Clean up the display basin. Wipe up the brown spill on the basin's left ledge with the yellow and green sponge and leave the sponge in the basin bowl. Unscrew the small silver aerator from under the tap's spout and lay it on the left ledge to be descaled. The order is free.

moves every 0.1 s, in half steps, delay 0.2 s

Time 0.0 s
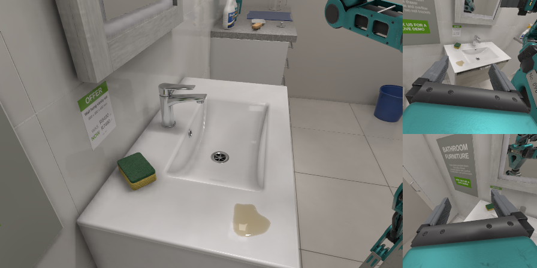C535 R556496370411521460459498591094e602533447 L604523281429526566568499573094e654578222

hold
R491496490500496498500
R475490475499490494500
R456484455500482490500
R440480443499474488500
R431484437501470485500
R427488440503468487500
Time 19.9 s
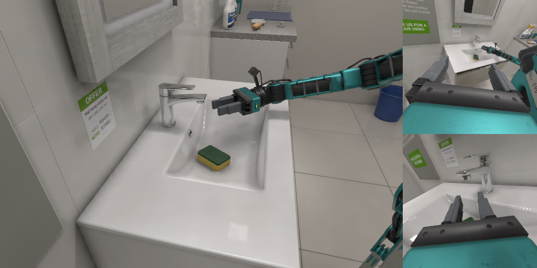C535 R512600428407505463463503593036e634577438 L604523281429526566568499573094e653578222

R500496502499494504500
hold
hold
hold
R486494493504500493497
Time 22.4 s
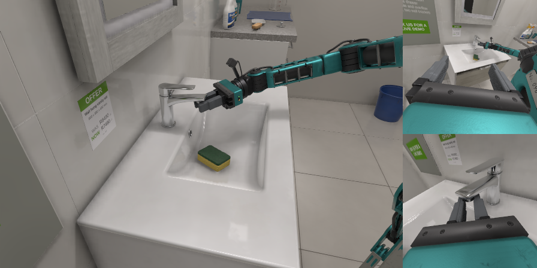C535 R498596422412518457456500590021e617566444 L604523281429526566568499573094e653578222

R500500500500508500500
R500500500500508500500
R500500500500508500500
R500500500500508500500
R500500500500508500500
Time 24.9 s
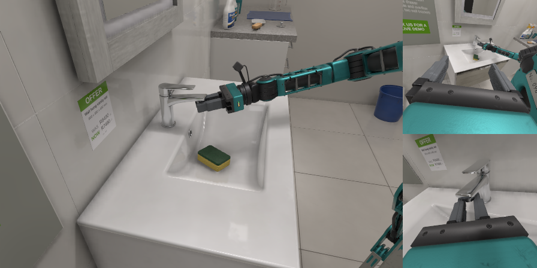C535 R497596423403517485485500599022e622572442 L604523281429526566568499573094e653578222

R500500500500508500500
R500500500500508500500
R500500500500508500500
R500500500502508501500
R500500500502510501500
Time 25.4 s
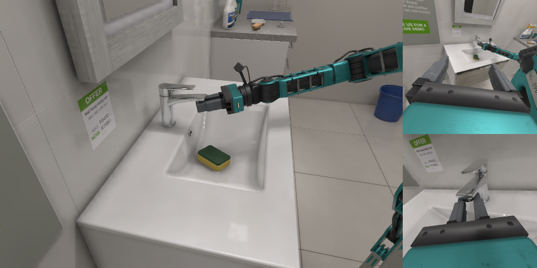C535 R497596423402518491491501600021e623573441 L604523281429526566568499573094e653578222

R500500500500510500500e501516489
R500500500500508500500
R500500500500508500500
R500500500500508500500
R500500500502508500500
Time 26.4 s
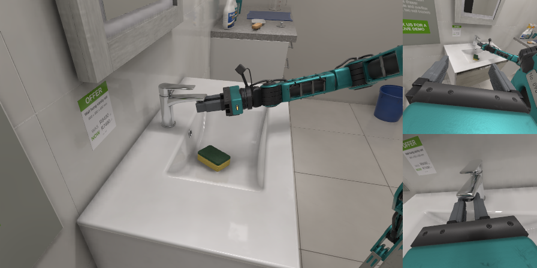C535 R498596424402518504504501600021e623577439 L604523281429526566568499573094e654578222

R498500500502508500500
R498500500500508502500
R498500500500508502500
R498500500500508500500
R498500500502508500500
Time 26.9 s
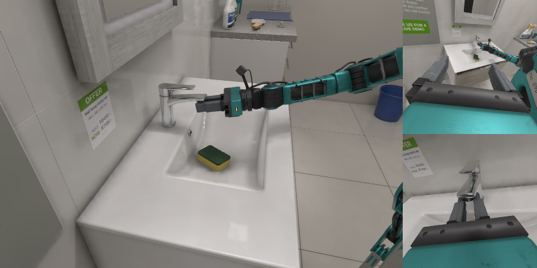C535 R498596424402517510510500599021e623580437 L604523281429526566568499573094e654578222

R498500500502510500500
R500500500500510500500
R500500500500508500500
R500500500500506500500
R500500500500508500500
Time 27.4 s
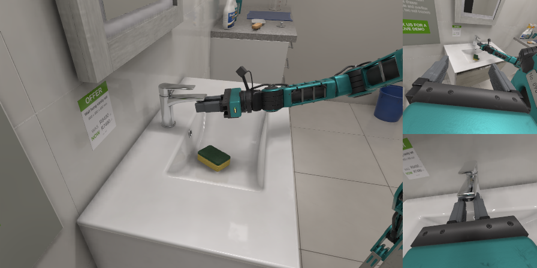C535 R498596424403517517517500599021e622582435 L604523281429526566568499573094e654578222

R498500500500508500500
R498500500500508500500
R498500500500508500500
R498500500500508500500
R498500500500508500500
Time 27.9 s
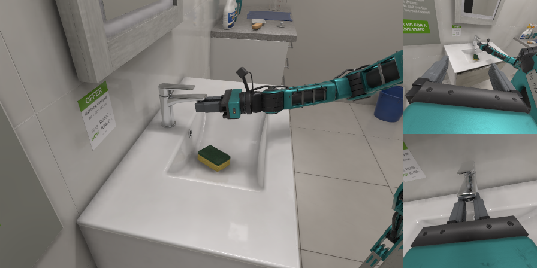C535 R498596424404517522523500597022e621584433 L604523281429526566568499573094e654578222

R500500500500508500500
R500500500500508500500
R500500500500508500500
R500500500500508500500
R500500500500508500500
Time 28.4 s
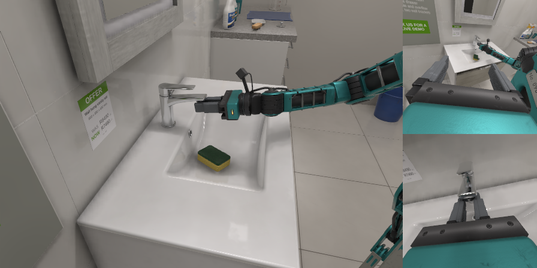C535 R498596424406517528529500596022e620586431 L604523281429526566568499573094e654578222

R500500500500508500500
R500500500500508500500
R500500500500508500500
R500500500500510500500
R500500500500510500500
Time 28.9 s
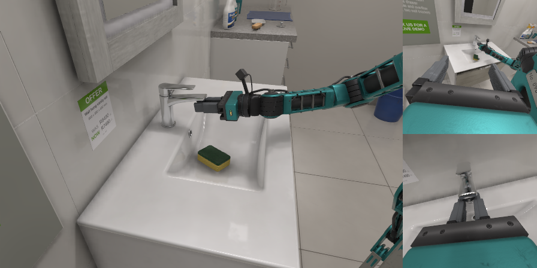C535 R498596425407517533534500594022e619588430 L604523281429526566568499573094e654578222

R500500500500508500500
R500500500502508500500
R500500500502510500500
hold
hold
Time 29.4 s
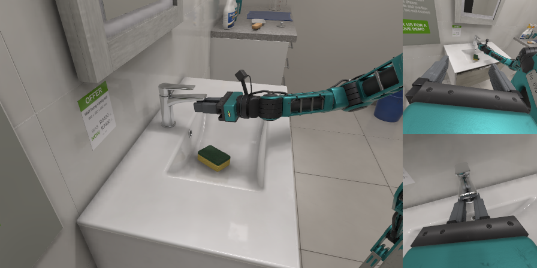C535 R498596425410517539540500592022e617590428 L604523281429526566568499573094e654578222

R502500500500504500500
R502500500500506500500
R502500500500510500500
R502500500500510500500
R502500500500510500500
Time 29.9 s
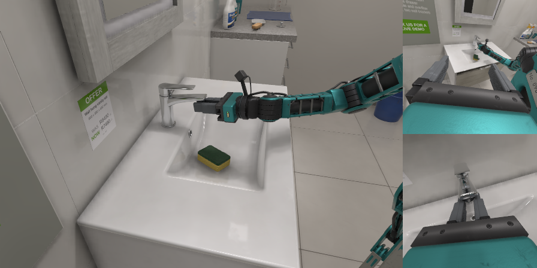C535 R498596425411517542543500590022e616591426 L604523281429526566568499573094e654578222

R502500500500510500500
R502500500500510500500
R500500500500510500500
R502500500500508500500
R502500500500508500500
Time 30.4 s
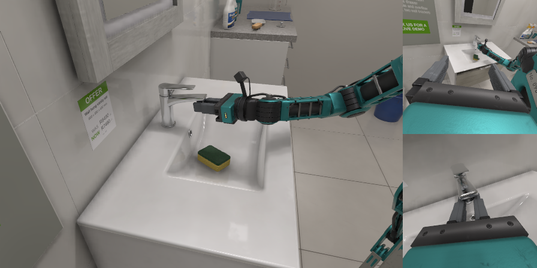C535 R498596425414517548549500587022e614593424 L604523281429526566568499573094e654578222

R502500500500508500500
R501500498500510500500
R502500500500510500500
R501500498500508500500
R501500498500508500500
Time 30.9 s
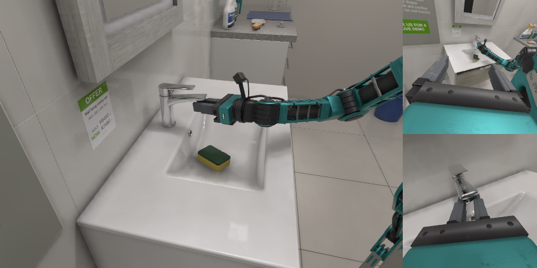C535 R498596425418517554555500584022e612595421 L604523281429526566568499573094e654578222

R501500498500508500500
R501500498500508500500
R501500498500508500500
R503500497500508500500
R503500497500508500500
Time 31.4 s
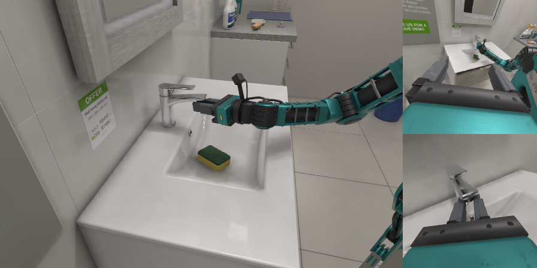C535 R498596426421517559560500580022e610596419 L604523281429526566568499573094e654578222

R503500497500508500500
R503500497498508500500
R503500497498508500500
R503500497500510500500
R503500497500510500500
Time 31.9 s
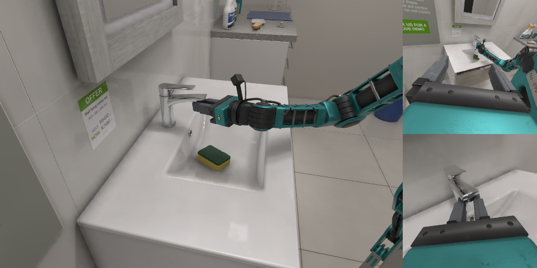C535 R498596426425517563564500577022e608597416 L604523281429526566568499573094e654578222

R503500497500508500500
R503500497500508500500
R503500497500508500500
R503500497500508500500
R501500498500508500500
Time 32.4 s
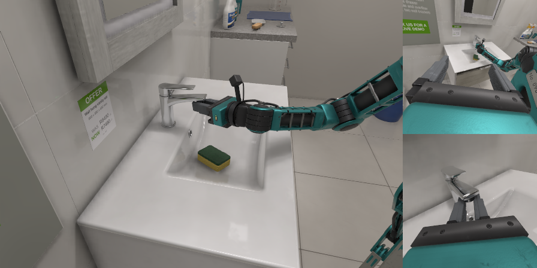C535 R498596426429517568569500572021e605598414 L604523281429526566568499573094e654578222

R501500498500508500500
R503498497500508502500
R503498497500508502500
R501500498500508500500
R501500498500508500500
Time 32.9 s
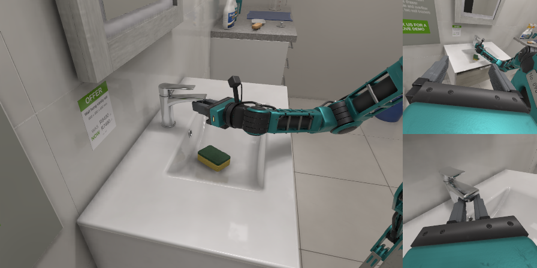C535 R498596426434517573574500567022e603599411 L604523281429526566568499573094e654578222

R501500498500508500500
R501500498500508500500
R501498498500508500500
R501500498500508500500
R501498498500508500500
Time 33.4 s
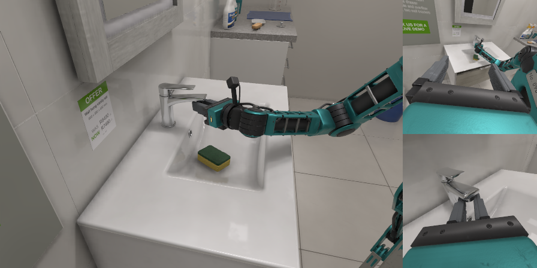C535 R499596426438517577578500563022e601600409 L604523281429526566568499573094e654578222

R501500498500508500500
R501500498500508502500
R501498498500510502500
R501498498500510500500
R501500498500508500500
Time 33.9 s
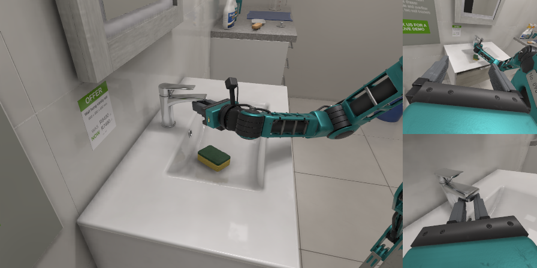C535 R499596426443517580581500558022e599600406 L604523281429526566568499573094e654578222

R501500498500508500500
R501498498500508500500
R501498498500508500500
R501498498500510500500
R501498498500510500500
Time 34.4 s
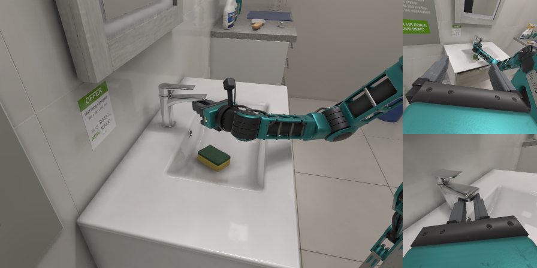C535 R499596426448518583585500553022e596600404 L604523281429526566568499573094e654578222

R501498498500508502500
R501498498500508502500
R501498498500510500500
R501498498500510500500
R501498498500508502500
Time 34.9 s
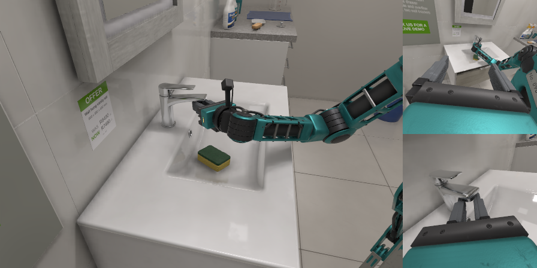C535 R499596426453518587588500548022e594600401 L604523281429526566568499573094e654578222

R501498498500508502500
R501498498500510500500
R501498498500510500500
R500498498500510502500
R500498498500510502500
